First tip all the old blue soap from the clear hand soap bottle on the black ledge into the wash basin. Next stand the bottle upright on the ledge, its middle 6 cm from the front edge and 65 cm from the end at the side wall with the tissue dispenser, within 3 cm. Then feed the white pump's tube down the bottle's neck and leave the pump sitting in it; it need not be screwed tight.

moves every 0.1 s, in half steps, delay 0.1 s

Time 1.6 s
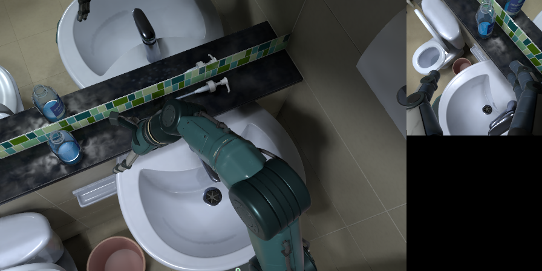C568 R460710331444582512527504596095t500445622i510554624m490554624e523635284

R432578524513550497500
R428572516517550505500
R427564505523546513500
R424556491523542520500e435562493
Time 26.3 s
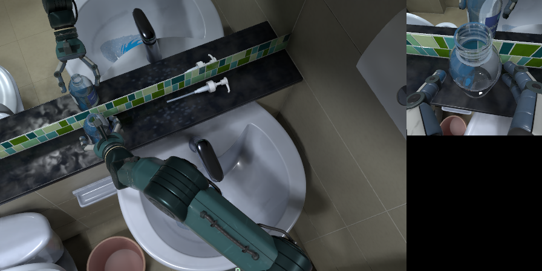C568 R440745353454558568583499556079t500453622i510546623m490546623e494666294

R527460460
R524464463
R519472472
R512482483
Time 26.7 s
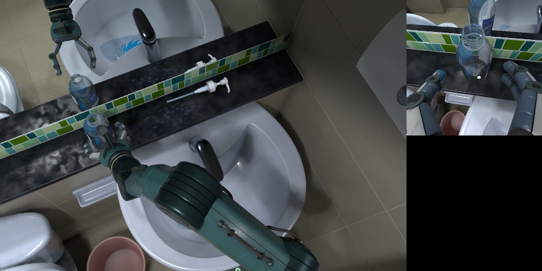C568 R446737344454558568583500556079t500453622i510546623m490546623e500656288

R507490489
hold
hold
Rt500502500
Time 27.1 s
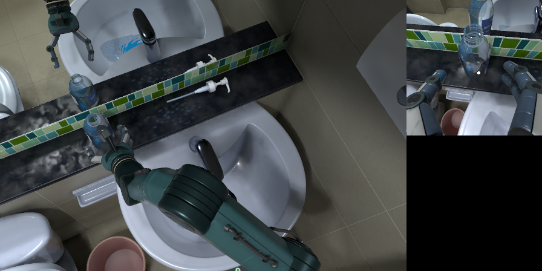C568 R447735343454558568583500556079t500453622i510546623m490546623e501655288

R512502503498504501500t500511500i500491500m500491500
R527506509497508502500t500513500i500489500m500489500
R549512523494516502500i500489500m500489500
R564516536491524505500i500488500m500488500
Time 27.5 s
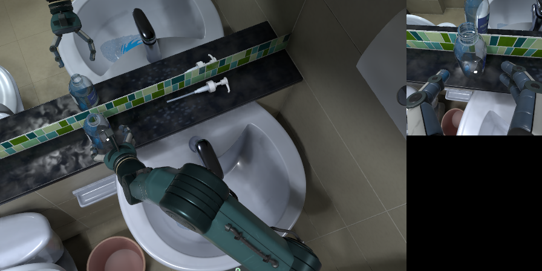C568 R451736345457559568585501553062t500463622i510538623m490538623e503655289

R578520553486532508500t500503500i500489500m500489500
R585524562482538512500t500503500i500495500m500495500
R589526570480540516500t500504500i500495500m500495500
R585524571479542519500t500504500
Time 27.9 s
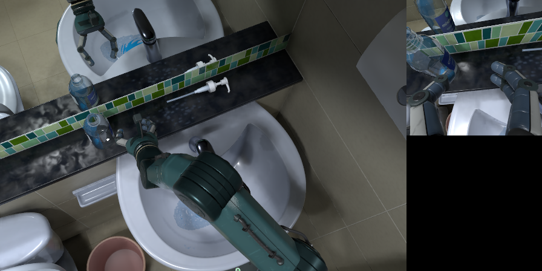C568 R468742357470564570595513529048t500467622i510529623m490529623e510657297

R580522569477542523500t500505500
R575520565477542526500i500497499m500497499
R576518560477542526500t500508498i500493498m500493498
R571516554478542527500t500501500i500500499m500500499
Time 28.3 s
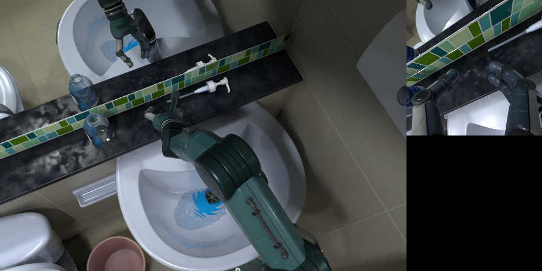C568 R483746371479571567596529499041t500471622i510526623m490526623e516660304

R567512549478542530500i500502500m500502500
R566510544478540530500
R564508539480538529500i500502501m500502501
R561508535480538529500
